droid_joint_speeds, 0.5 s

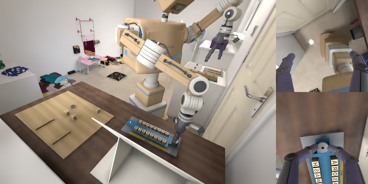R joints 91 12 -116 56 -68 13 -154, 490 -222 783, 0 -1 -100, 36 -93 1, 20, tips 0 -17 145, 0 20 146. L joints 149 27 -112 118 -71 47 -91, 308 202 1090, 0 0 -100, 0 -100 0, 126, tips 0 75 146, 0 -74 147. Torso joints 460. Base. Camera 693 -632 1292, -68 50 -54, 54 84 10

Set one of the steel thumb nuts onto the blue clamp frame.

[-0.12, -0.04, 0.25, -0.24, -0.18, -0.14, 1.79, 0.96, 0.000, 0.000, 0.000, 0.000, 0.000, 0.000, -0.01, 0.00, 0.00, 0.01, 0.01, -0.01, 0.01, 0.00, 0.000, 0.000, 0.000, 0.000, 0.000, 0.000, 0.004, 0.000, 0.000, 0.000]
